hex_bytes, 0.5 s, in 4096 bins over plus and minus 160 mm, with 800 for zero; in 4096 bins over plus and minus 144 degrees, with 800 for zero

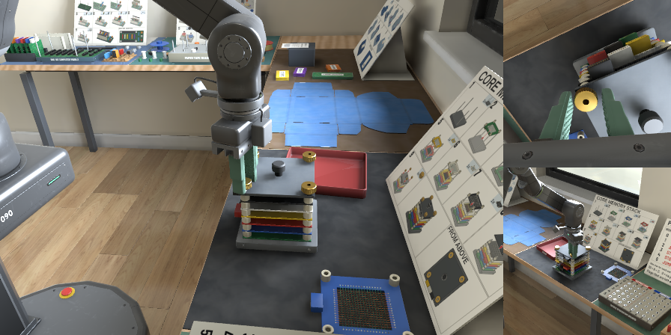R -26 359 575, 0 100 0, 45 0 89, 31. Base. Camera 1241, -2 50 86, 100 4 0

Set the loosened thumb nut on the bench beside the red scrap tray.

7FF7FA8007FF7FFB8BB72800800800
